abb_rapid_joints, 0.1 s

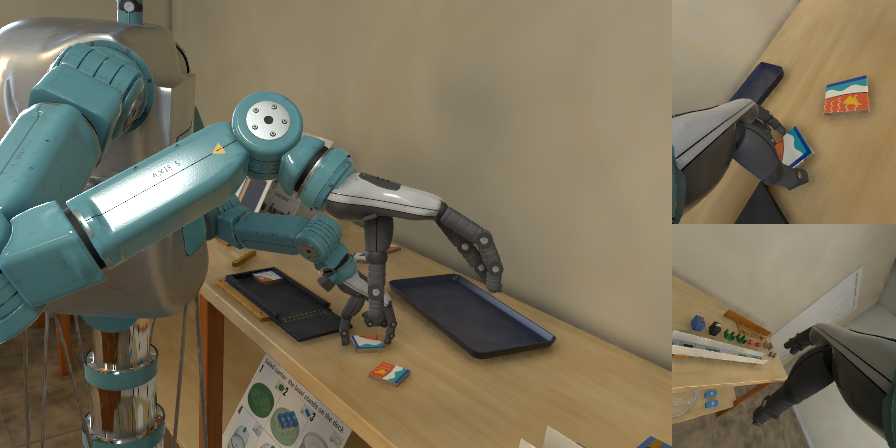R joints -21 61 39 134 36 -71 35, 411 -479 333, 36 -22 -91, 89 -21 40, 96, tips 15 -12 123, 21 106 124, 4 106 125. L joints 19 0 -44 88 -17 -76 52, 448 28 17, -1 0 -100, -99 -12 1, 45, tips 15 -5 124, 15 -88 126, 6 -44 74. Torso joints 439. Base. Camera 245 -1034 572, 11 95 -29, 99 -10 7
T_ROB_R: MoveAbsJ [-21.0,61.1,38.6,134.0,35.7,-70.7,35.3], vmax, fine, tool0;
T_ROB_R: g_MoveTo 96.0;
T_ROB_R: Set_thumb [15.1,-12.0,123.1];
T_ROB_R: Set_index [21.2,105.7,124.2];
T_ROB_R: Set_middle [4.1,106.3,125.3];
T_ROB_L: MoveAbsJ [18.9,0.4,-43.8,87.7,-16.8,-76.0,52.4], vmax, fine, tool0;
T_ROB_L: g_MoveTo 45.4;
T_ROB_L: Set_thumb [15.3,-5.3,124.0];
T_ROB_L: Set_index [15.4,-87.7,125.6];
T_ROB_L: Set_middle [6.4,-43.8,74.0];
Set_torso [439.3];
Set_base [0.0,0.0,0.0];

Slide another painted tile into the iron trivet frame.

T_ROB_R: MoveAbsJ [-20.9,61.2,38.5,133.9,35.7,-70.7,35.3], vmax, fine, tool0;
T_ROB_R: Set_thumb [15.0,-12.0,123.1];
T_ROB_R: Set_index [21.2,105.6,124.3];
T_ROB_L: MoveAbsJ [18.8,0.4,-43.8,86.8,-16.9,-75.0,52.7], vmax, fine, tool0;
T_ROB_L: g_MoveTo 44.9;
T_ROB_L: Set_thumb [15.3,-5.5,124.0];
T_ROB_L: Set_middle [6.4,-43.8,74.1];
Set_base [-0.1,0.1,0.0];
